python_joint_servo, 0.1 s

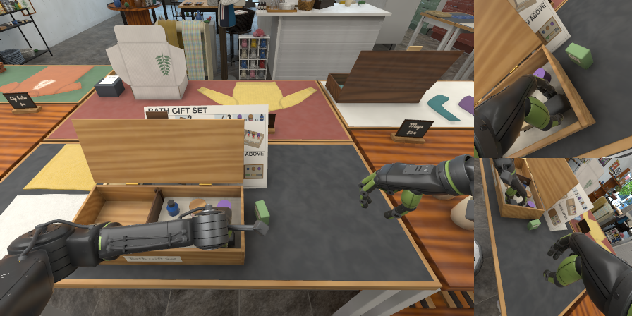R joints 84 91 -83 123 99 -54 -15, 381 -311 232, 1 1 -100, 71 70 1, 30, tips 15 24 124, 24 70 126, 6 69 125, -10 40 66, -21 39 59. L joints 52 26 -83 114 22 -90 84, 409 32 50, -8 -1 -100, -100 0 8, 37, tips 15 -21 124, 23 -73 125, 6 -73 125, -10 -43 56, -22 -41 51. Torso joints 464. Base. Head 0 43. Camera 105 -2 638, 73 0 -68, 0 -100 0
right.servo_j([1.470, 1.580, -1.451, 2.152, 1.735, -0.944, -0.259])
right.gripper.move(0.030)
right.move_thumb(0.015, 0.024, 0.124)
right.move_index(0.024, 0.070, 0.126)
right.move_middle(0.006, 0.069, 0.125)
right.move_ring(-0.010, 0.040, 0.066)
right.move_little(-0.021, 0.039, 0.059)
left.servo_j([0.911, 0.457, -1.448, 1.992, 0.392, -1.566, 1.458])
left.gripper.move(0.037)
left.move_thumb(0.015, -0.021, 0.124)
left.move_index(0.023, -0.073, 0.125)
left.move_middle(0.006, -0.073, 0.125)
left.move_ring(-0.010, -0.043, 0.056)
left.move_little(-0.022, -0.041, 0.051)
torso.move(0.464)
base.move(0.000, 0.000, 0.000)
head.move(0.000, 0.750)

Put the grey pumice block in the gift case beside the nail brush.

right.gripper.move(0.031)
right.move_thumb(0.015, 0.023, 0.125)
right.move_little(-0.021, 0.040, 0.059)
left.servo_j([0.911, 0.457, -1.448, 1.991, 0.392, -1.566, 1.458])
left.gripper.move(0.045)
left.move_thumb(0.015, -0.017, 0.124)
left.move_index(0.024, -0.077, 0.125)
left.move_middle(0.006, -0.077, 0.125)
left.move_ring(-0.010, -0.040, 0.060)
left.move_little(-0.021, -0.039, 0.054)
